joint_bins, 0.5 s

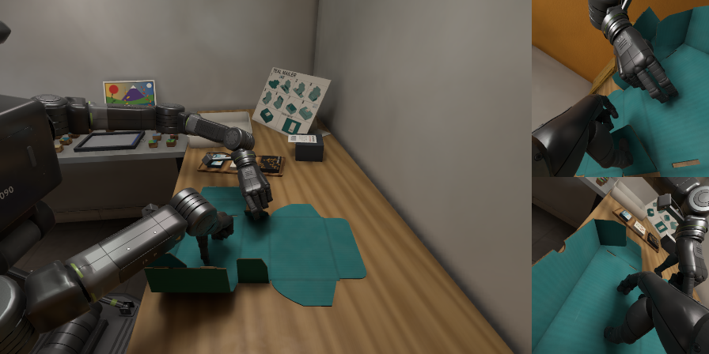R joints 85 27 -81 82 98 -58 -35, 538 -14 17, 0 1 -100, 11 99 1, 70, tips 16 3 124, 24 87 125, 6 88 125, -10 40 65, -22 40 59. L joints 86 32 -80 70 112 -46 -56, 643 74 46, 22 -20 -95, -22 94 -25, 25, tips 17 -19 106, 16 -75 107, 6 -44 74, -10 -40 67, -21 -39 60. Torso joints 188. Base. Camera 695 -546 539, -3 86 -51, 100 3 -1

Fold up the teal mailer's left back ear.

128 128 128 128 128 128 128 182 128 128 128 128 128 128 128 128 128 128 128 128 128 128 128 133 108 110 117 104 128 155 66 128 128 128 128 128 128 128 128 128 128 128 128 128 128 128 128 128 128 128
